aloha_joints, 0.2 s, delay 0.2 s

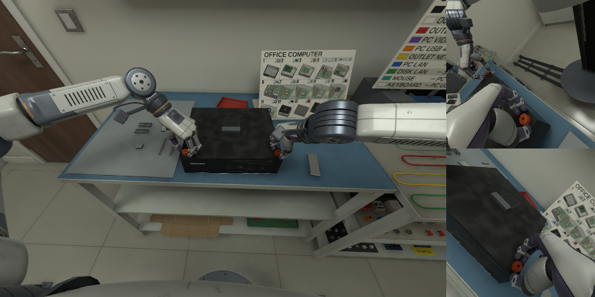R joints 115 52 -118 128 62 -58 71, 488 -150 111, -1 0 -100, 96 27 -1, 25, tips 15 27 124, 24 67 125, 6 66 125, -10 41 66, -21 39 60. L joints 94 52 -94 101 125 -70 -65, 471 153 111, 0 0 -100, 32 95 0, 25, tips 15 -27 124, 23 -67 125, 6 -67 125, -10 -40 66, -22 -39 59. Torso joints 600. Base. Head 4 48. Camera 129 5 510, 67 5 -74, 7 -100 0
[1.638, 0.900, -1.645, 1.769, 2.187, -1.229, -1.135, 0.26, 0.015, -0.027, 0.124, 0.023, -0.067, 0.125, 0.006, -0.067, 0.125, -0.010, -0.040, 0.066, -0.022, -0.039, 0.059, 2.008, 0.901, -2.051, 2.237, 1.084, -1.011, 1.241, 0.26, 0.015, 0.027, 0.124, 0.024, 0.067, 0.125, 0.006, 0.066, 0.125, -0.010, 0.041, 0.066, -0.021, 0.039, 0.060, 0.600, 0.000, 0.000, 0.000, 0.071, 0.837]

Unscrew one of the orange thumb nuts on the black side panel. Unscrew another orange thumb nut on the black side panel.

[1.623, 0.613, -1.635, 1.507, 2.222, -1.779, -1.914, 0.26, 0.015, -0.027, 0.124, 0.023, -0.067, 0.125, 0.006, -0.067, 0.125, -0.010, -0.040, 0.065, -0.021, -0.039, 0.060, 1.939, 0.586, -1.953, 2.134, 1.221, -1.649, 2.224, 0.26, 0.015, 0.027, 0.124, 0.023, 0.068, 0.125, 0.006, 0.066, 0.125, -0.010, 0.041, 0.066, -0.021, 0.039, 0.060, 0.600, 0.000, 0.000, 0.000, 0.071, 0.837]
